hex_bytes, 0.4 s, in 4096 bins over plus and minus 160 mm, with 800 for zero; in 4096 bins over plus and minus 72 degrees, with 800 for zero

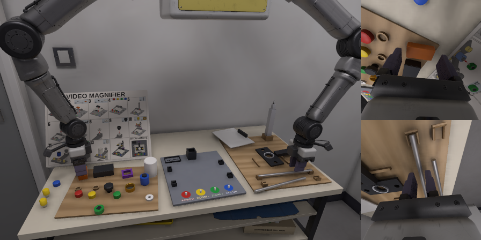R 480 533 744, 0 100 0, 17 0 -99, 22. L -392 531 732, 0 100 0, -37 0 93, 80. Base. Camera 584, 0 41 91, 100 -1 0

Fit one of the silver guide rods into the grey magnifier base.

8058008CA801814800C52800800800800800800262800800800
